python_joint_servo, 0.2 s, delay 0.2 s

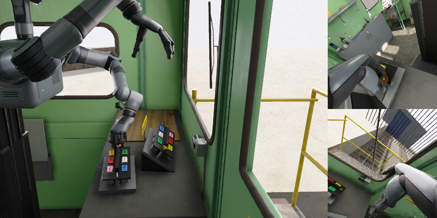R joints 80 65 -35 95 -108 99 -139, 561 -151 519, 0 0 -100, 100 0 0, 96, tips 17 -13 122, 29 106 123, 6 107 125, -18 107 121. L joints 54 59 -77 120 96 -49 -53, 389 49 82, -1 0 -100, 38 93 0, 12, tips 17 -25 124, 25 -65 125, 6 -44 75, -13 -40 67. Torso joints 777. Base. Camera 655 -1095 639, -5 95 -31, 100 6 1
right.servo_j([1.397, 1.132, -0.607, 1.658, -1.880, 1.734, -2.427])
right.gripper.move(0.096)
right.move_thumb(0.017, -0.013, 0.122)
right.move_index(0.029, 0.106, 0.123)
right.move_middle(0.006, 0.107, 0.125)
right.move_ring(-0.018, 0.107, 0.121)
left.servo_j([0.941, 1.027, -1.351, 2.089, 1.672, -0.863, -0.920])
left.gripper.move(0.012)
left.move_thumb(0.017, -0.025, 0.124)
left.move_index(0.025, -0.065, 0.125)
left.move_middle(0.006, -0.044, 0.075)
left.move_ring(-0.013, -0.040, 0.067)
torso.move(0.777)
base.move(0.000, 0.000, 0.000)

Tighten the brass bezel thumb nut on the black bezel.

right.servo_j([1.396, 1.134, -0.605, 1.659, -1.879, 1.735, -2.428])
left.servo_j([1.071, 0.786, -1.365, 1.846, 1.882, -1.334, -1.599])
left.gripper.move(0.000)
left.move_thumb(0.019, -0.052, 0.115)
left.move_index(0.023, -0.041, 0.115)
left.move_middle(0.006, -0.044, 0.070)
left.move_ring(-0.013, -0.040, 0.062)
